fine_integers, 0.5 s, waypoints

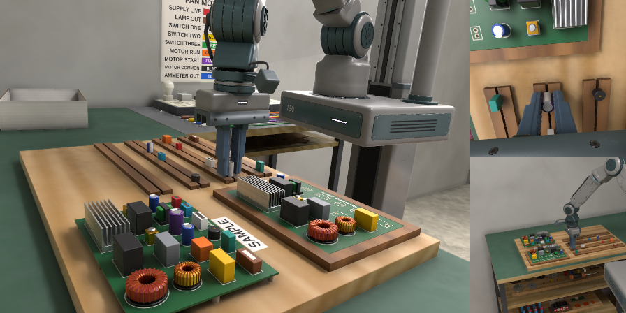R 531 281 44, 0 -1 -100, 99 14 0, 14. Camera 784 785 216, -45 -86 -26, -89 45 6
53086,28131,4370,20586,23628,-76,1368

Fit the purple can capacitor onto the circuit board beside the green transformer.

52807,28817,7969,23888,20285,-77,44
